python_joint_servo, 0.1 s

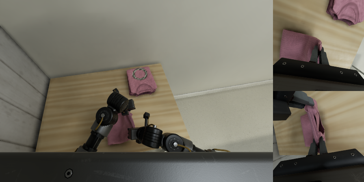R joints 7 18 -65 115 -7 -70 71, 310 21 117, 35 40 -84, 18 -92 -36, 8. L joints 2 -3 -27 104 -9 -91 47, 431 52 118, 24 -15 -96, 18 -96 19, 7. Torso joints 946. Base. Head 0 58. Camera 119 0 828, 53 0 -85, 0 -100 0
right.servo_j([0.114, 0.316, -1.139, 2.007, -0.123, -1.226, 1.233])
right.gripper.move(0.008)
left.servo_j([0.042, -0.049, -0.464, 1.811, -0.153, -1.586, 0.820])
left.gripper.move(0.007)
torso.move(0.946)
base.move(0.000, 0.000, 0.000)
head.move(-0.001, 1.012)

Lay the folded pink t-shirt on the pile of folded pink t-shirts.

right.servo_j([0.160, 0.332, -1.182, 2.006, -0.163, -1.223, 1.323])
left.servo_j([0.043, -0.051, -0.461, 1.809, -0.153, -1.584, 0.818])
left.gripper.move(0.005)
